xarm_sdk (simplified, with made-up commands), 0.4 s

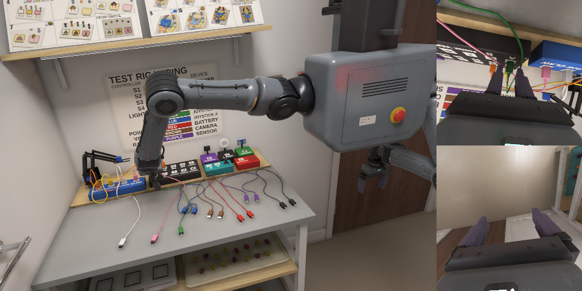R 175 -261 691, 0 0 -100, 0 100 0, 94. L 361 700 880, 78 3 -62, -3 100 1, 28. Base. Camera -687 553 1431, 90 -13 -41, -19 -98 -10
right.set_servo_cartesian([175.3, -260.7, 691.4, -180.0, 0.0, 180.0])
right.set_gripper_position(850)
left.set_servo_cartesian([360.9, 699.7, 879.8, 179.5, 51.8, -178.6])
left.set_gripper_position(252)
base.move(0.0, 0.0, 0.0)

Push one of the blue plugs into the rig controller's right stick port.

right.set_servo_cartesian([175.0, -260.3, 691.4, -180.0, 0.0, 180.0])
left.set_servo_cartesian([318.1, 685.8, 922.1, 180.0, 41.7, -181.6])
left.set_gripper_position(280)
base.move(0.0, 0.1, 0.0)
